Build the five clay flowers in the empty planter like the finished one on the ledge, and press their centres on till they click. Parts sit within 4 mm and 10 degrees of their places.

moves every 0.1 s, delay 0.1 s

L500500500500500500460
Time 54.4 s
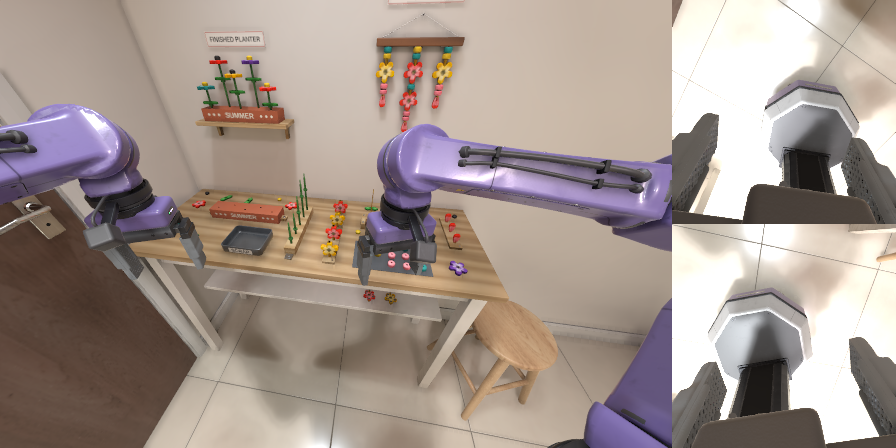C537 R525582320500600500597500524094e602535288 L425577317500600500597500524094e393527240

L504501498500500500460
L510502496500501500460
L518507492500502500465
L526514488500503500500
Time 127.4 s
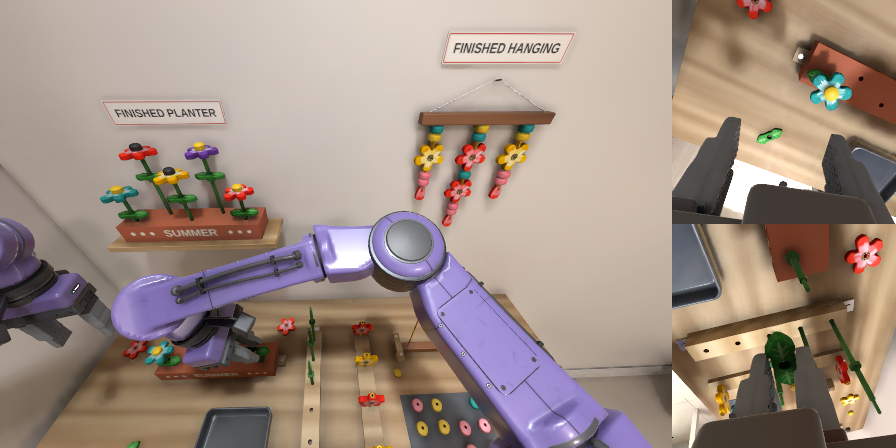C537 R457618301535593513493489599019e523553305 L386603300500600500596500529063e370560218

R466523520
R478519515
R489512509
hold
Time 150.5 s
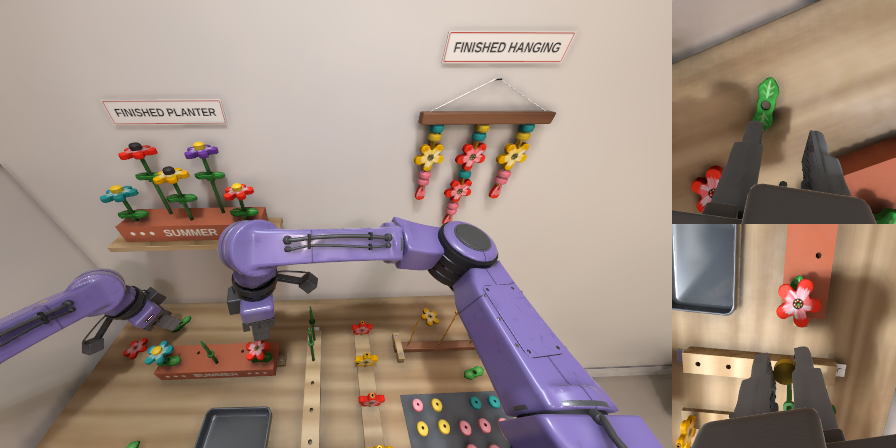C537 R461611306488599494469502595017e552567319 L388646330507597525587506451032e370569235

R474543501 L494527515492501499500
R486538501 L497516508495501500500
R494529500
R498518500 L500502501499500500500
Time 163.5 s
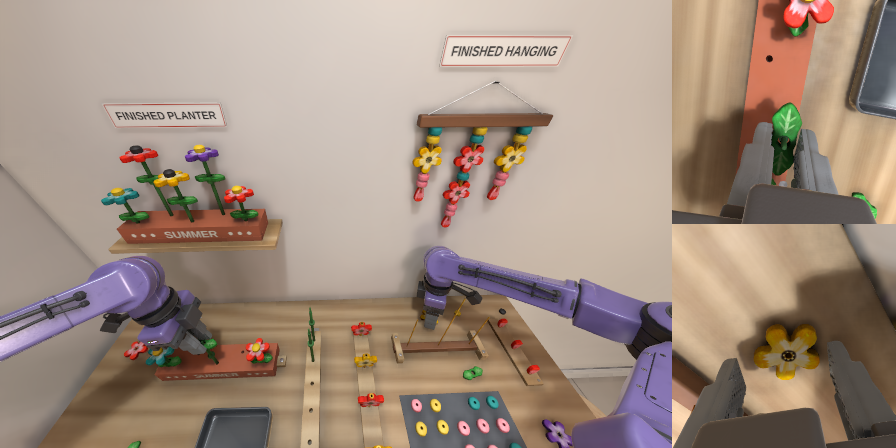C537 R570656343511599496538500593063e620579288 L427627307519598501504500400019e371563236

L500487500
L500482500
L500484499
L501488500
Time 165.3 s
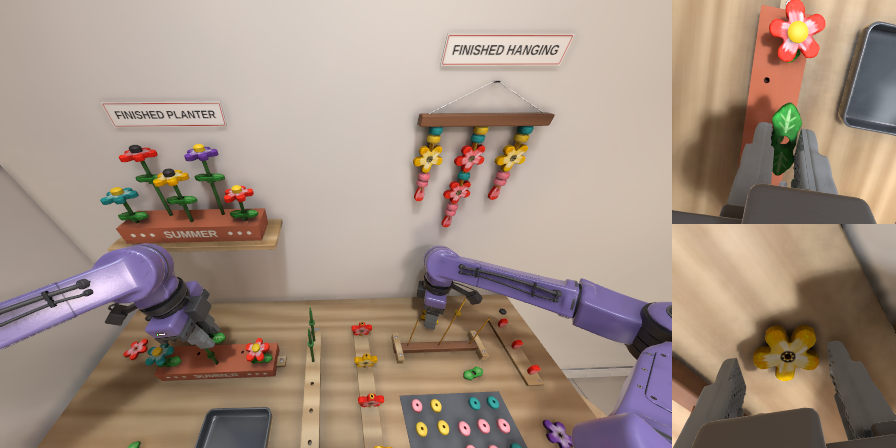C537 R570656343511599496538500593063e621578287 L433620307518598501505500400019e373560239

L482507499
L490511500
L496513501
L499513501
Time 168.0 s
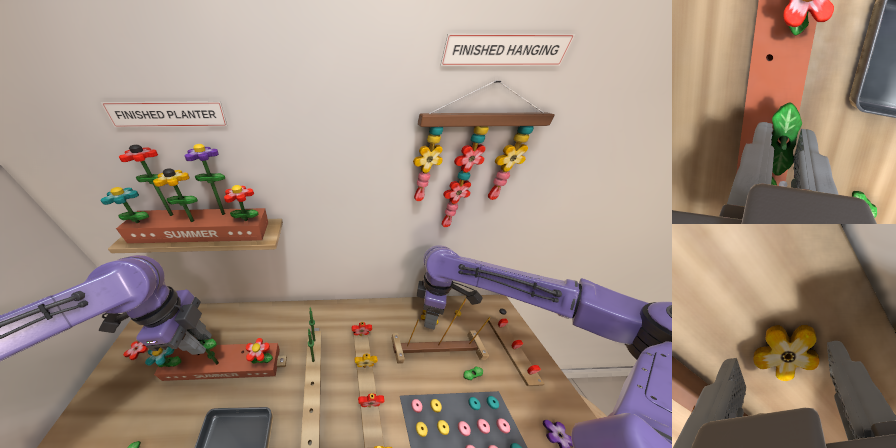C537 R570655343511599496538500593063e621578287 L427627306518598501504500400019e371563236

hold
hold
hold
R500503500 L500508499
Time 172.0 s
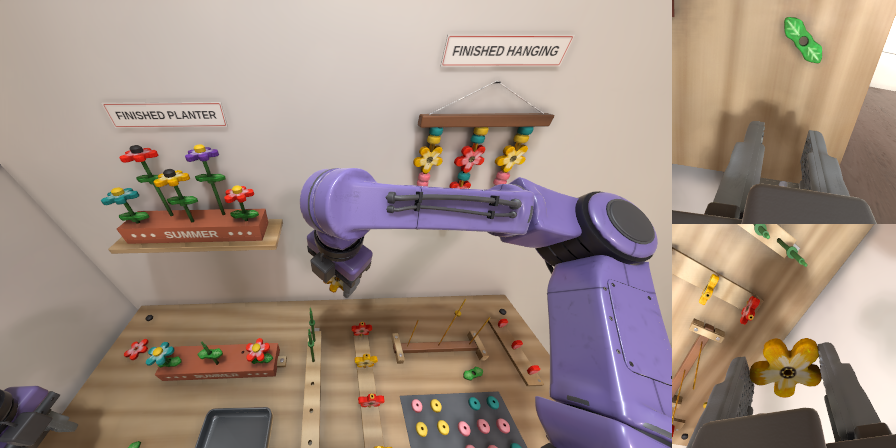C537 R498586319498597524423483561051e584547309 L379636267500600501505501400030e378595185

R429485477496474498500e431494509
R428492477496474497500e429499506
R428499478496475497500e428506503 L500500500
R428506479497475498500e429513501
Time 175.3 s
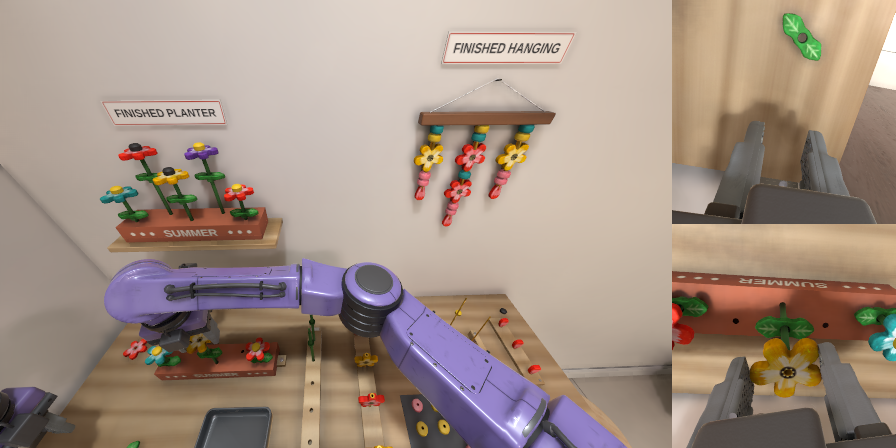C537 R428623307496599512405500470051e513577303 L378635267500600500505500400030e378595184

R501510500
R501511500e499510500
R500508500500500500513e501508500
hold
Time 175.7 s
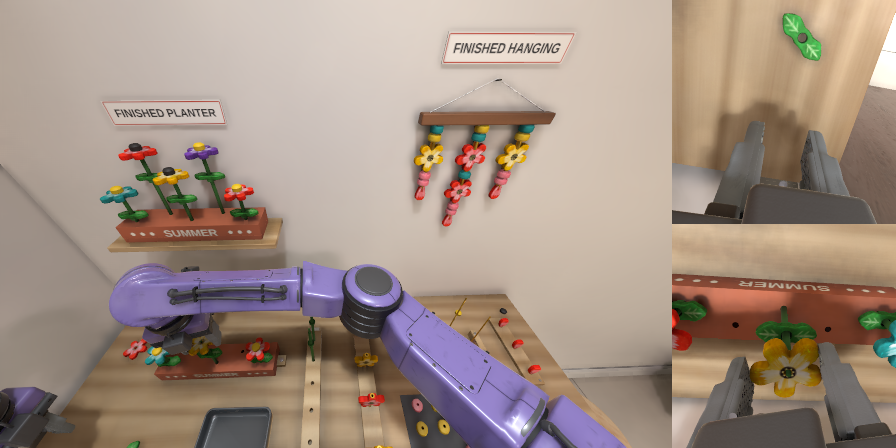C537 R428626307496599512405500470051e513578304 L378635267500600500505500400030e378595184

hold
hold
R500499500
R500491500
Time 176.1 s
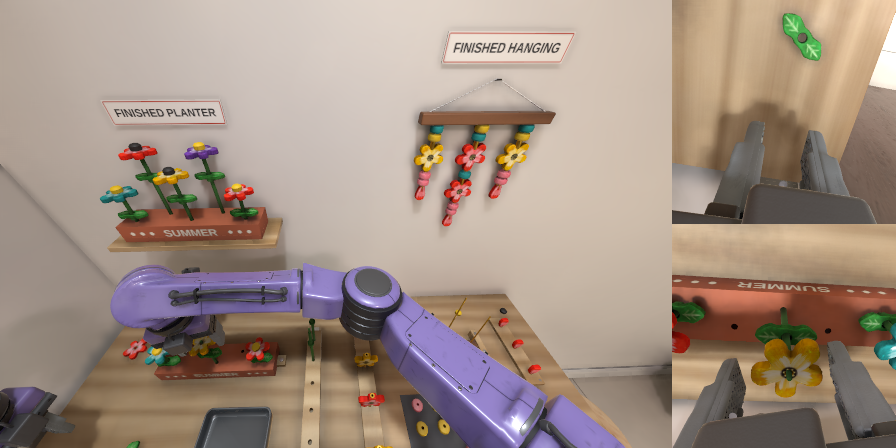C537 R428626307496599512405500470064e513579303 L378635267500600500505500400030e378595184

R502482500 L501499501
R511474499 L507496503
R523471499500501500500 L515493506
R541472498499505500500e534482523 L530490512
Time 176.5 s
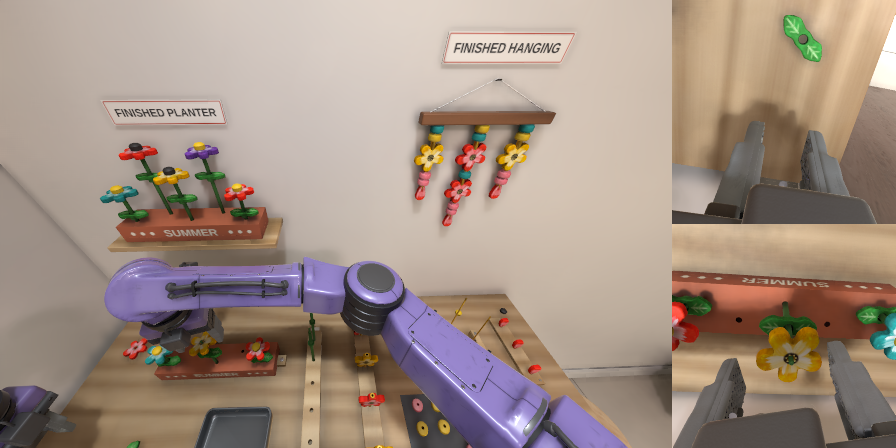C537 R429621307496599512405500470064e514577304 L379635268500600500505500400030e378595185

R556474497499511500466e549481528 L543487519
R568478497498517499500e558479528 L555485525
R574481497497521499500e562475524 L562483528
R577484498497524499500e566474519 L566482530
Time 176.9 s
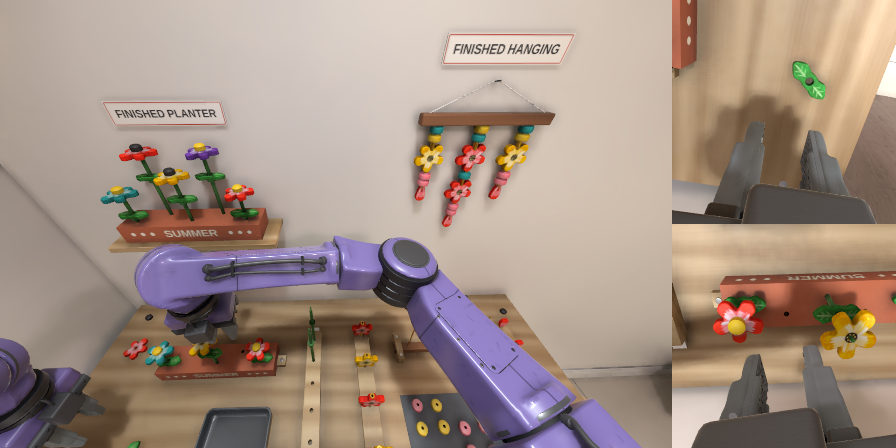C537 R446613306497599512402499482030e527571312 L392631274500600500505500400030e374589191

R578485498496525499500e570476514 L567481531
R579486498496526499500e572477508 L567480532
R579487499496526499500e574479502 L567479533
R579488500497526499500e576482496 L567478534
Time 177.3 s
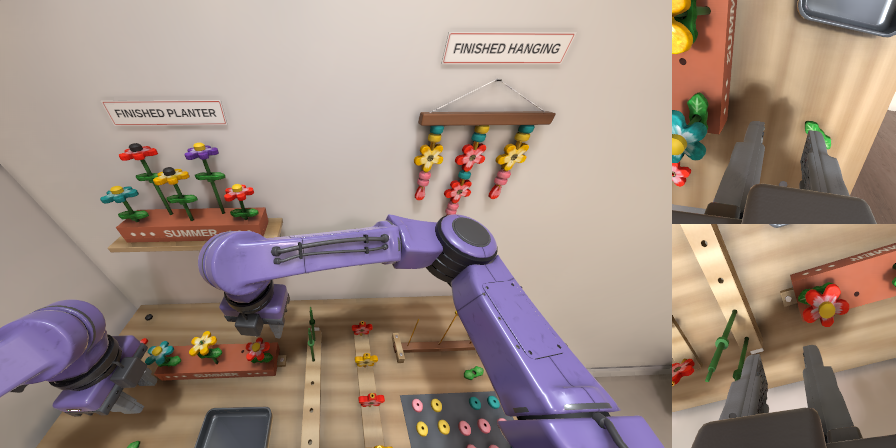C537 R470608306500600509400499509030e549563318 L413625284499600500505500400030e368575211

R578489501497526499500e577486490 L567478534
R578490503497526500500e578489483 L567479534
R578490504497526500500e579493476 L568480534
R578491505497526500500e579497469 L568481535
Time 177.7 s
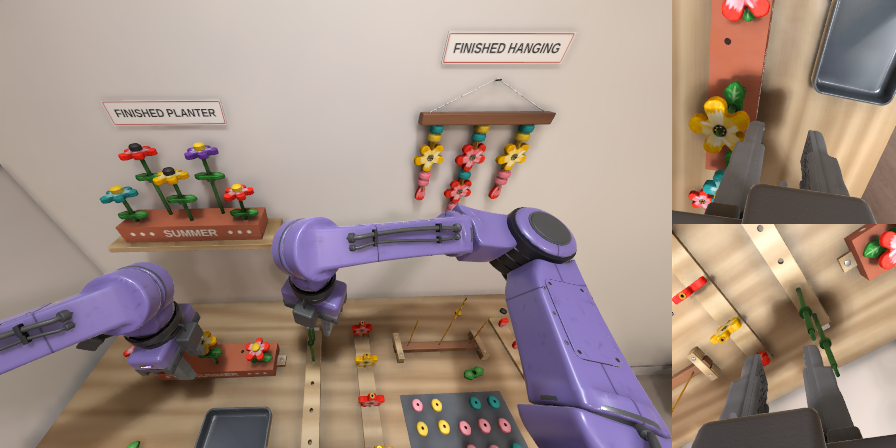C537 R495604307501600506407499536030e574558316 L434618295499600500505500400030e372559235

R578491506497526500500e576503463 L568482535
R577493508497526501500 L568483535
R577495510497526501500 L569484534
R577497512498526501500 L569487534e557485549
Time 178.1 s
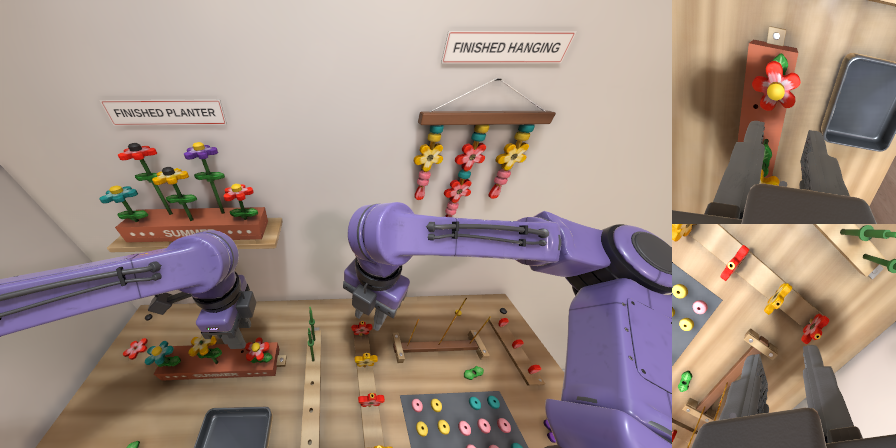C537 R519601310501600503421499561030e599559306 L455613307499600500505500400030e386547255

R577498513498526501500 L568489534e558491545
R576500515498526501500 L563493532e555497539
R575502517498526501500 L556497528
R575504518498526502500 L542502521
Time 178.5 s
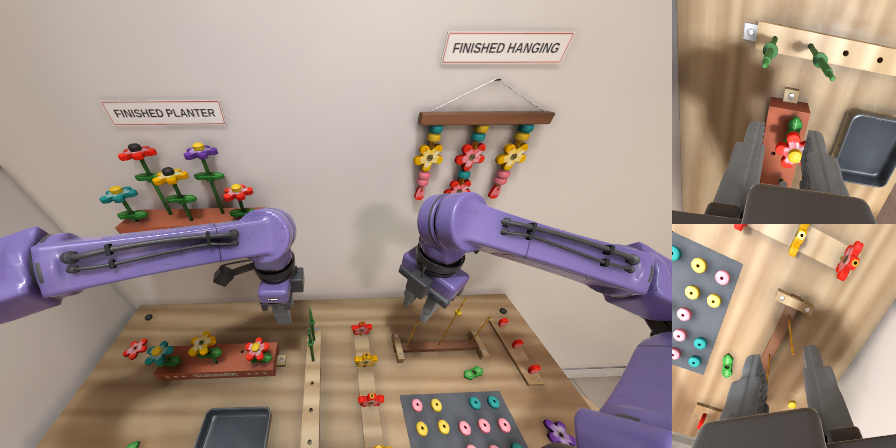C537 R543601314499600501441499581030e618565289 L475610317499600500505500400030e404543271

R574506520499526502500 L528505515
R574509522499526502500 L515505508
R573511523499526501500
R572514525499526501500
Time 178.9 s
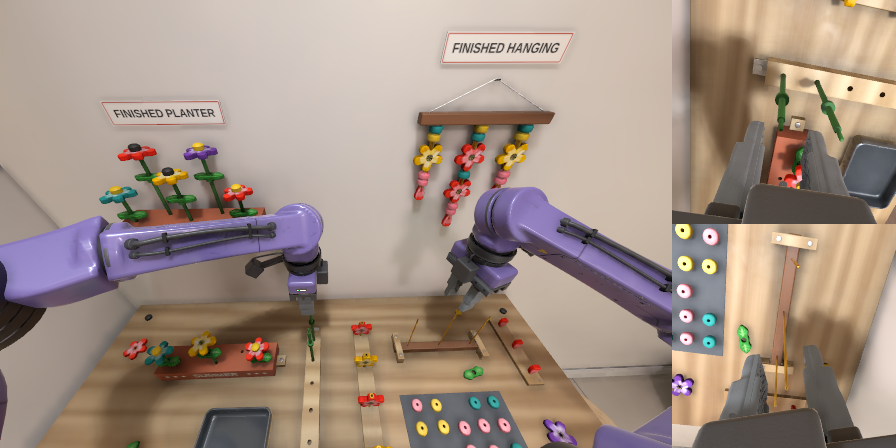C537 R567603321496600500466499594030e628575272 L484611322500600500505500400030e414544277

R572517526499526502500
R571521528500526502500 L500500501
R570524529500526502500
R568528529500526502500
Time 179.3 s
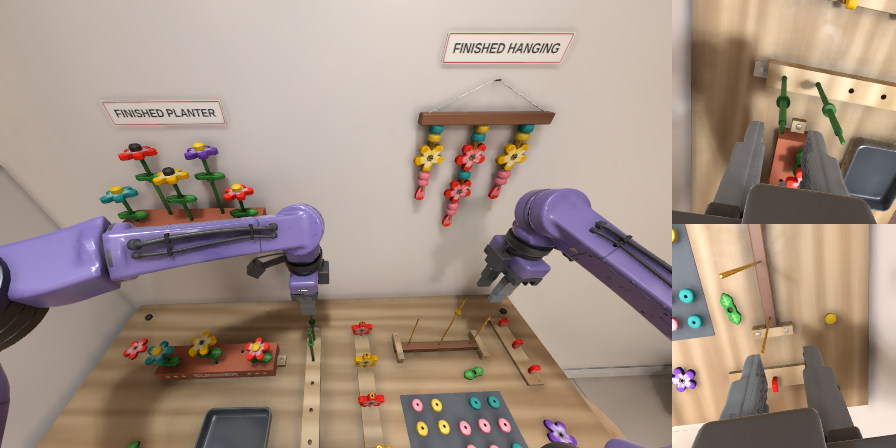C537 R589608330493600500494500600030e631581262 L485611322500600500505500400030e415544277

R566532529500526502500
R563537529501526501500
R560543528501526501500
R556549526501526501500
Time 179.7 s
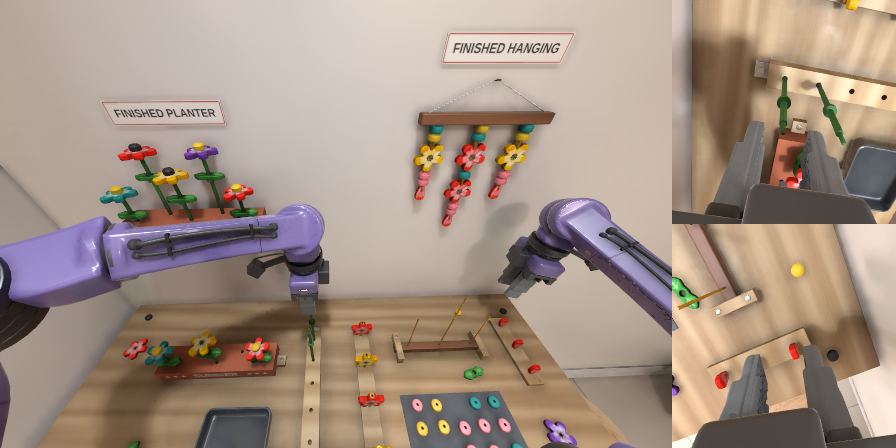C537 R609618340490600502522500598030e631583259 L485611322500600501505501400030e415544277

R550555524501526501500
R542561521502526501500
R534564517502525501500
R524561512502522501500
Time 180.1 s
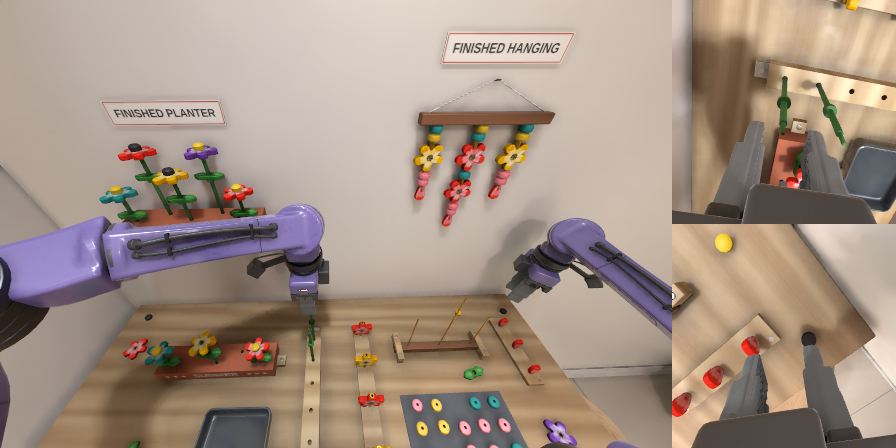C537 R624636347489599505548501587030e631584260 L485611322500600501505501400030e415544277

R517553508502518500500
R510540504502513500500
R505527502501509500500
R502515500501506500500
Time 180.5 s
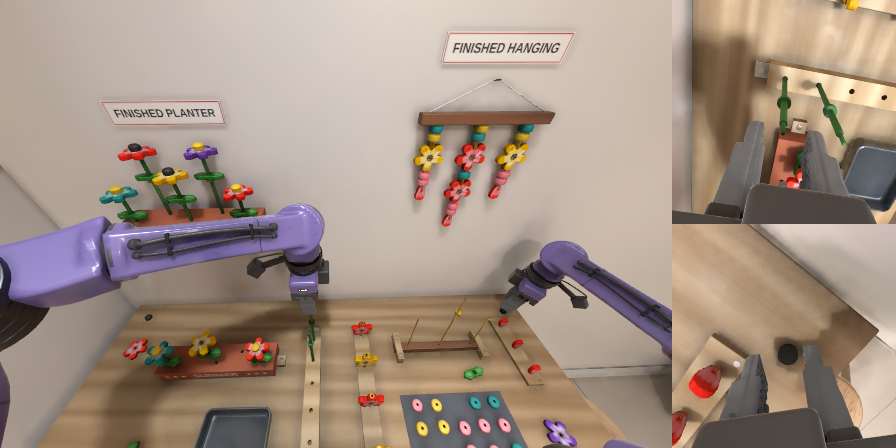C537 R629652350489599508564501577030e631583263 L485611322500600500505501400030e415544277

R501507500
hold
hold
hold
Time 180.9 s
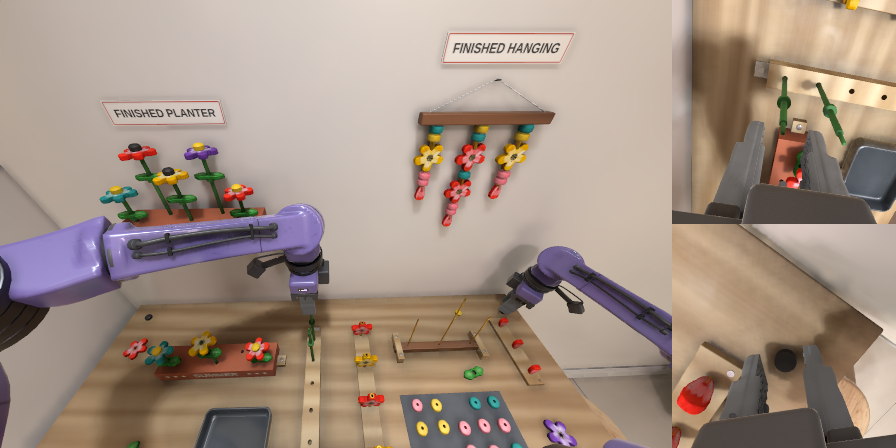C537 R629654350489599509567500574030e631583263 L485611322500600500505500400030e415544277

L500511500
L500522500
L500534500499500500500e499518509
L500537501
L500532500
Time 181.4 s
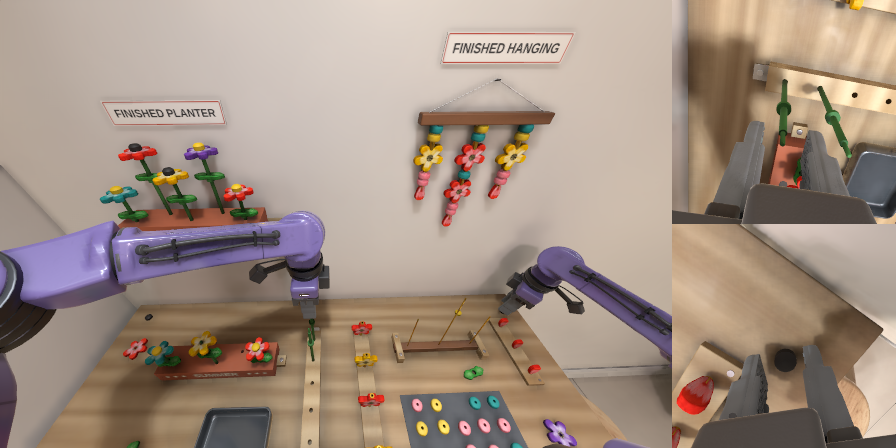C537 R629655350489599510567500574030e631583263 L485617322500600500505500400030e415546279

L500522500
L500512499
hold
hold
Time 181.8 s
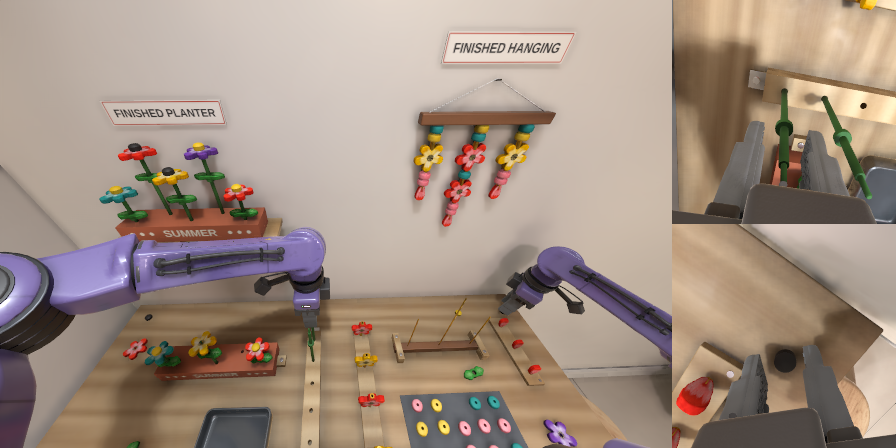C537 R629655350489599510567500574030e631583263 L485625322500600500505500400030e415550281

L500500500500500500470
hold
hold
hold
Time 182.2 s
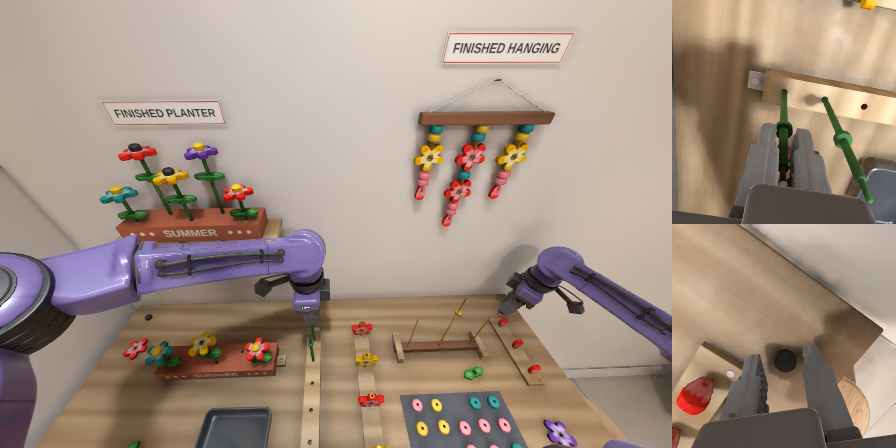C537 R629655350490599510567500574030e631583263 L485626322500600500505500400006e415550281

L500498500
L499491500
L499482500
L499467500
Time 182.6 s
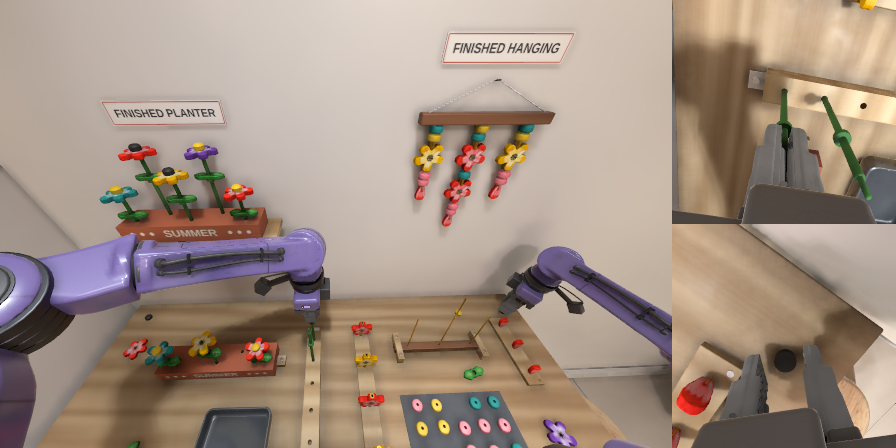C537 R629655350489599509567500574030e631583263 L485624322500600500505500400006e415550280

L499454499e499481490
L498442498e499477487
L495435497499500500500e499474484
L490431495e497472481
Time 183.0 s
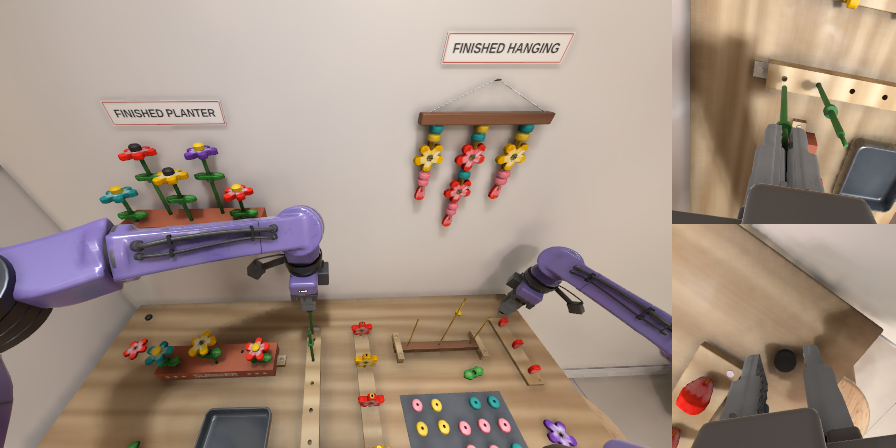C537 R629655350489599509567500574030e631583263 L484610322500600500505500400006e415544278

L483432492e493473478
L471440488
L459452485499501501500
L446466482499501502500
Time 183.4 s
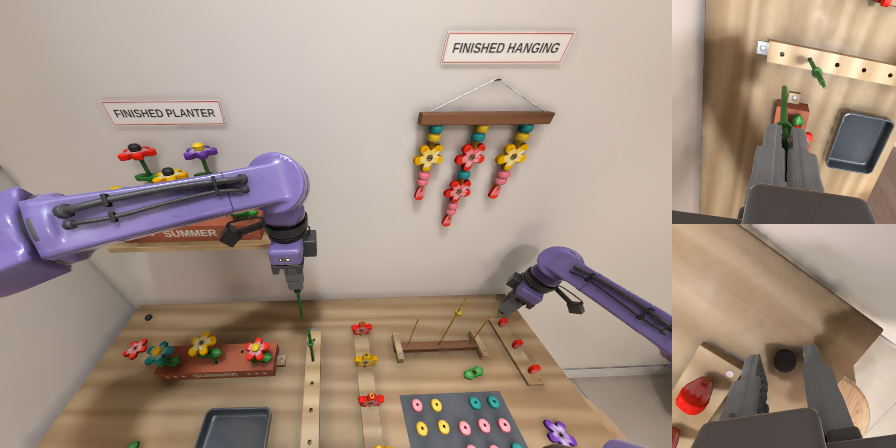C537 R629655350489599509567500574030e630583263 L478589320500600499505499400006e412536271

L437479481e457498466
L431489482500500502500e453506464
Re500497501 L428496483500500503500e452512463
L427500486501500503500e455515463
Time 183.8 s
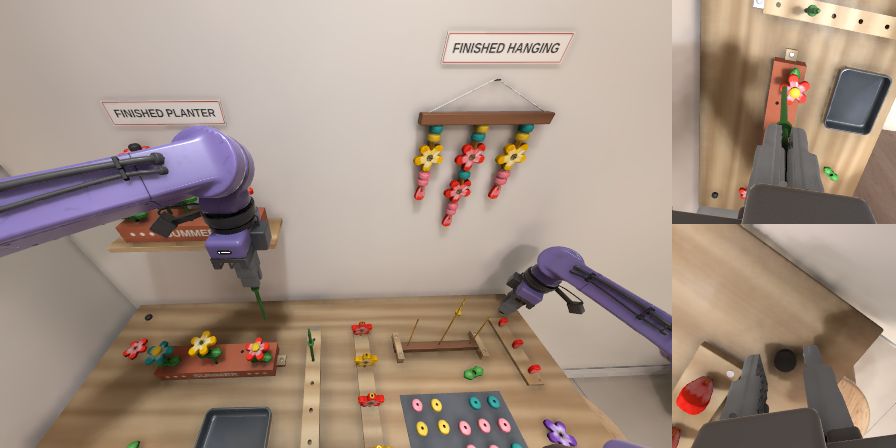C537 R629654350489599510567500574030e631583263 L459581314499600499505499400006e400534260

L426502488e458518463
L427501492501499502500e463520464
L428500495e468521467
L435504499
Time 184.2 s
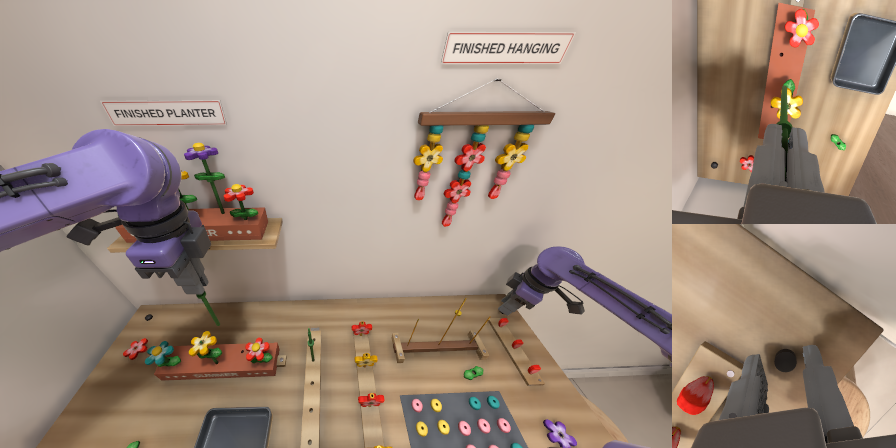C537 R629655350489599509567500574030e631583263 L436581310497600501505501400006e386539247

L444511503
L456528506500500501500
L468543507
L479558506500500499500
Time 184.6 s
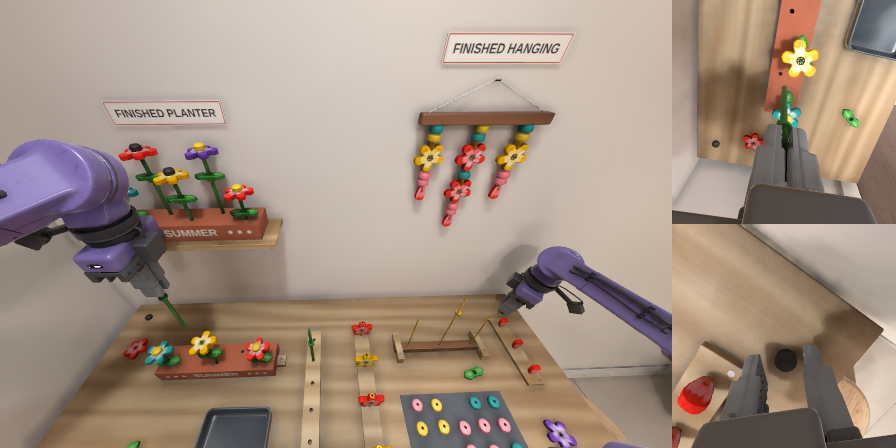C537 R629654350489599510567500574030e631583263 L419586311497600501505501400006e379546240

L487564504500500498500e485534497
L493563502500500497500e488532498
L496556500e491528499
L498543500500500498500
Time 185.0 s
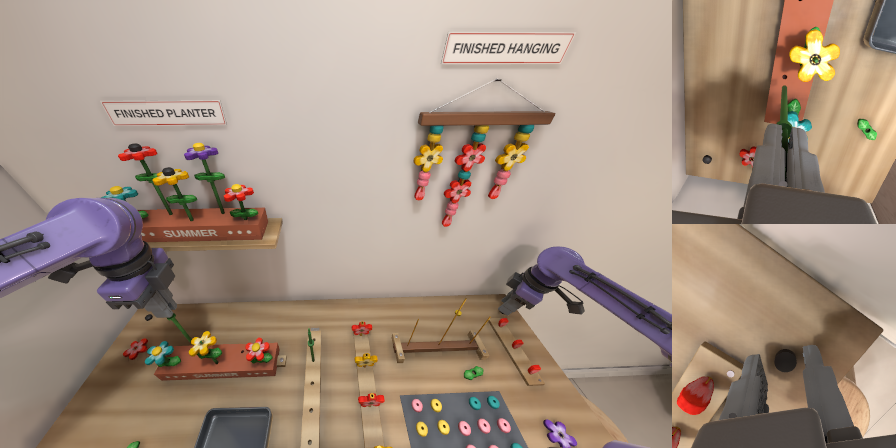C537 R629654350490599509567500574030e631583263 L415605312499600500505500400006e374556239

L500530500
L501517500
hold
hold
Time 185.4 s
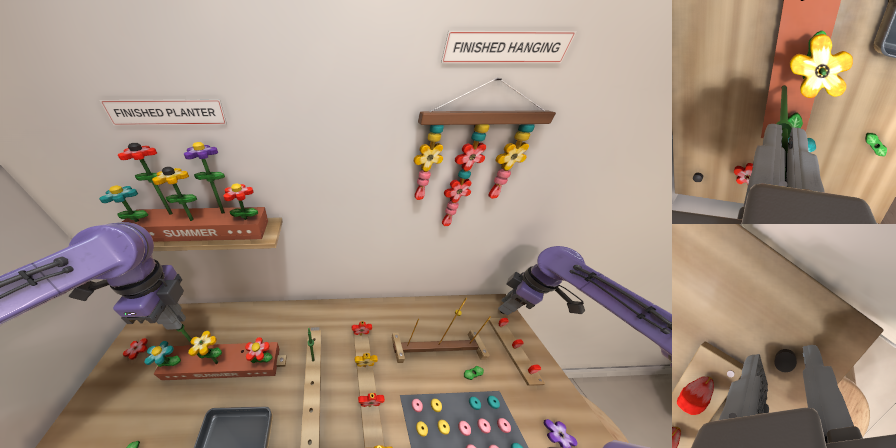C537 R629654350490599510567500574030e631583263 L414615312500600500505500400006e373561239

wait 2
L497502500
L496503500
L494505500
L495505500
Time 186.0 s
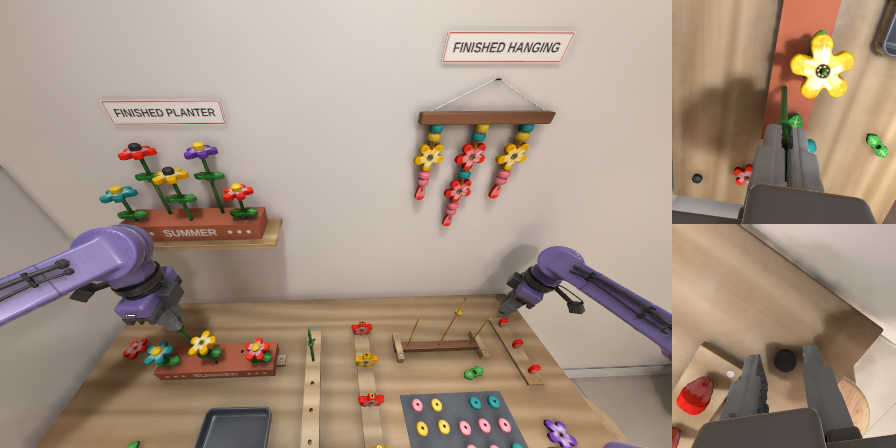C537 R629654350489599510567500574030e631583263 L414616312500600500505500400006e372561239

L497506500
L499506500
L500508499499501500500
L500509499
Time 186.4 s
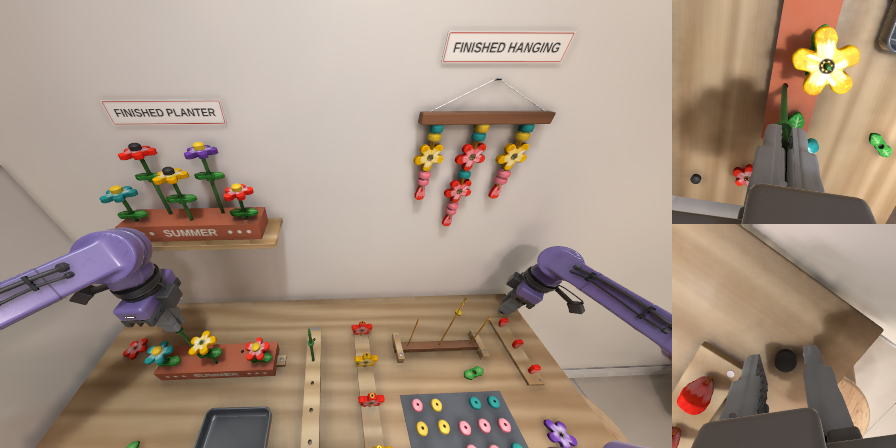C537 R629654350490599510567500574030e631583263 L413617312500600500505500400006e372562238

L500508500
L499505500500500500500
hold
hold
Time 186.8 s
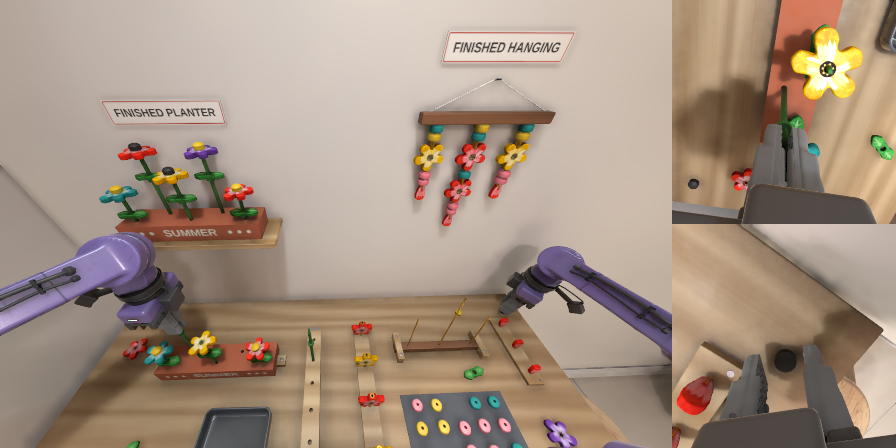C537 R629654350490599510567500574030e631583263 L413620312500600500505500400006e372563238

hold
R499503501504500504500 L500505500
R498506502507500507500 L500511500
R498509502508500509500 L500514500
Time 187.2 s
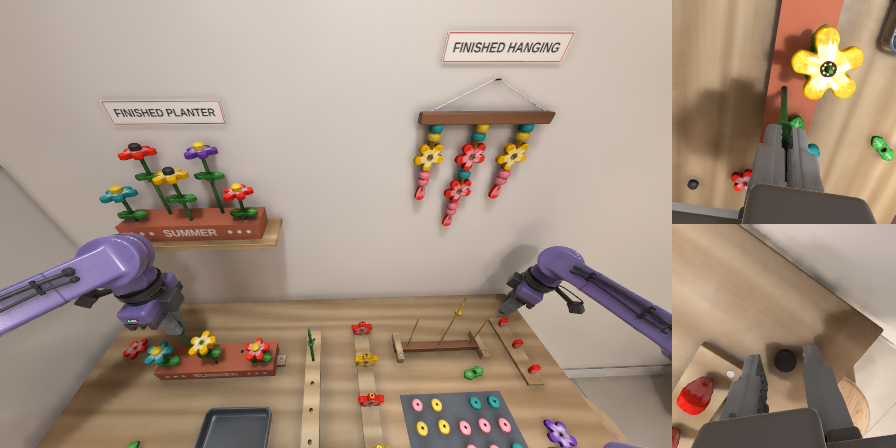C537 R629654350489599510567500574030e631583263 L413620312500600500505500400006e372563238

R498510502507500507500 L500514500
R499509501505500505500 L500510500
R499507500 L500507500
hold
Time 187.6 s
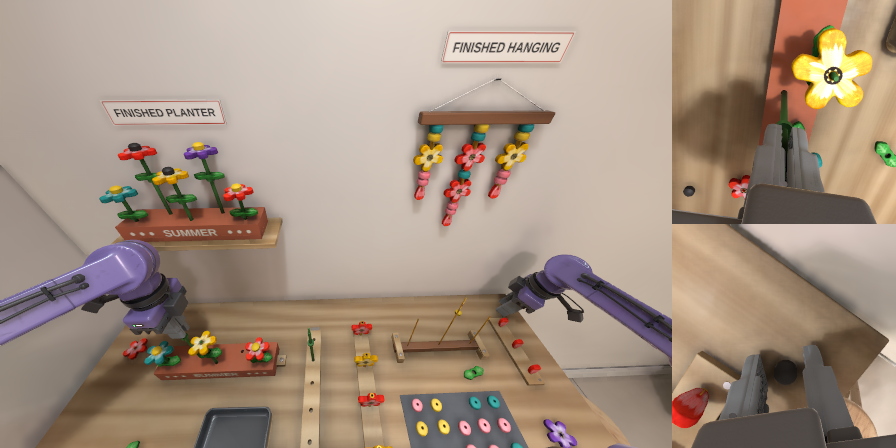C537 R628657351481596518567500574030e631584260 L413625312500600500505500400006e372564239

hold
hold
R500500500500500500470 L500500500500500500520
hold
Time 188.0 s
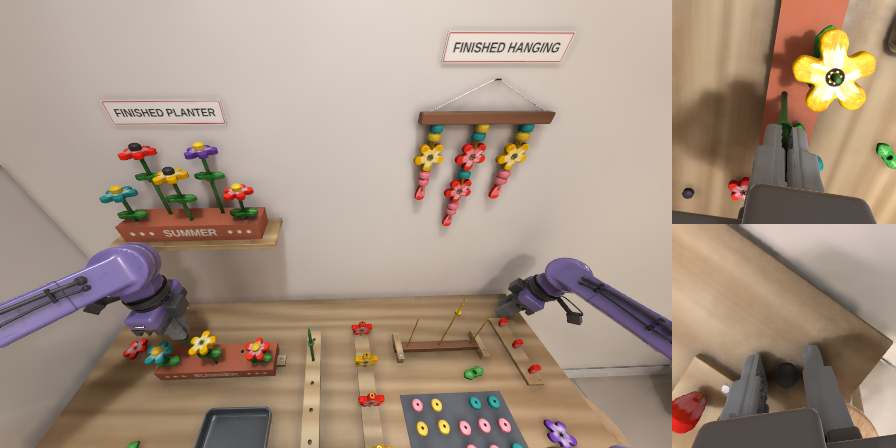C537 R628658351480596519567500574030e631584260 L413625312500600500505500400006e372564239

hold
hold
R500498500 L500498500
R499491500 L500491500
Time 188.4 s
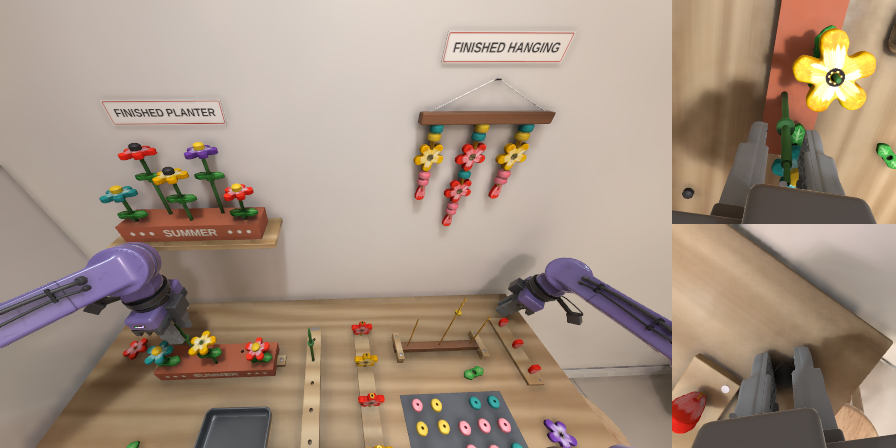C537 R628658351480596519567500574017e631584260 L413625312500600500505500400026e372564239

R497481500500499500500 L500482500
R491468498 L500470499
R482457496500498500500 L499462497500499500500e501490496
R469451493500498500500 L496463490500496500500
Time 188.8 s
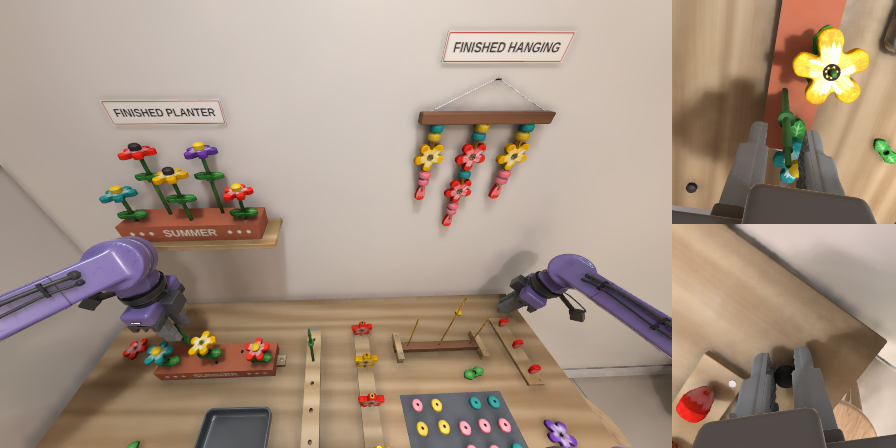C537 R627654351479596519567500574017e631584258 L413621312500600500505500400026e372563238

R457449492499497500500 L491471479500491500516
R448451490499497500500 L482482465500485500500
R441455489499497500500 L474491453500481500500
R437460487500497500500 L467501445500477500500
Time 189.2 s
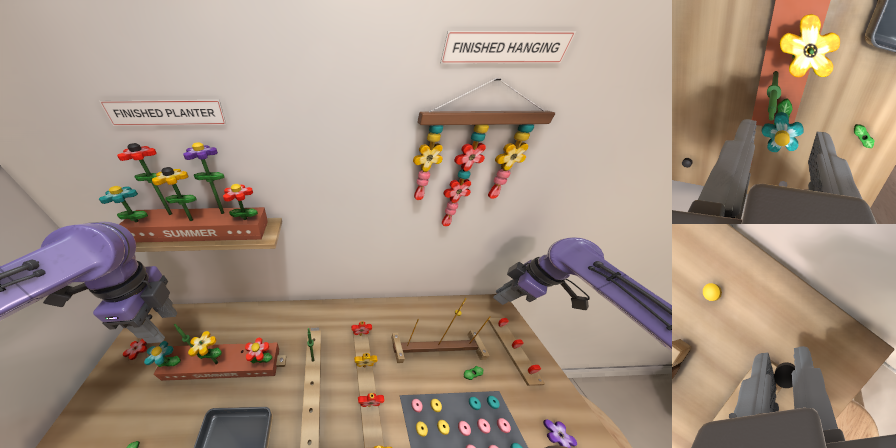C537 R616638349479596518565500576017e632585255 L410611306500600500513500401042e371561232

R434463487500497500500 L463511442500476500500
R432467487500497501500 L466524443499475500500
R431470487499497501500 L471536446499474500500
R430474488499497501500 L480548450499474500500
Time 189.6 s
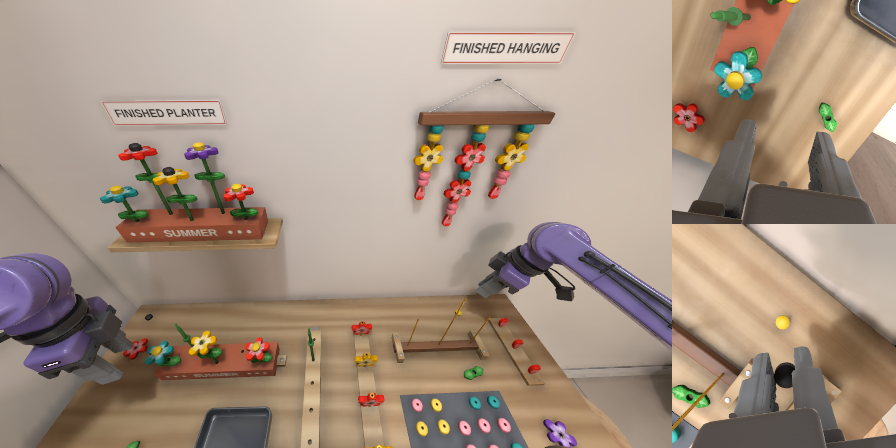C537 R596626345479596518563499578017e632584255 L400612289500600501537501407042e368572212

R429476488499497501500 L487556454499474500500
R429479488500496500500 L493562460499474500500
R428481488 L496564466499474500500
R427484489500497500500 L499562475499476500500
